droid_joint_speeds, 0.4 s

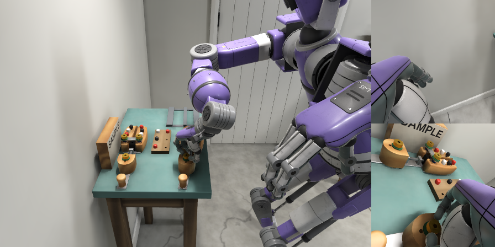R joints 111 -2 -102 97 -121 111 -35, 439 64 48, -1 0 -100, 68 -73 0, 13, tips 17 27 107, 17 67 108, 6 43 74, -10 40 65. L joints 130 120 -55 129 101 -92 21, 269 441 332, 0 0 -100, -98 -18 0, 96, tips 15 12 123, 21 -106 124, 4 -106 125, -13 -107 122. Torso joints 373. Base. Camera 438 709 573, 1 -85 -52, -100 -1 0

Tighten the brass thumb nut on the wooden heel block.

[0.29, 0.54, -0.32, 0.72, -0.64, -1.11, -1.40, 0.87, 0.000, 0.000, 0.000, 0.000, 0.000, 0.000, 0.000, 0.000, 0.000, 0.000, 0.000, 0.000, 0.00, 0.00, 0.00, 0.00, 0.00, 0.00, 0.00, 0.00, 0.000, 0.000, 0.000, 0.000, 0.000, 0.000, 0.000, 0.000, 0.000, 0.000, 0.000, 0.000, 0.000, 0.000, 0.000, 0.000]
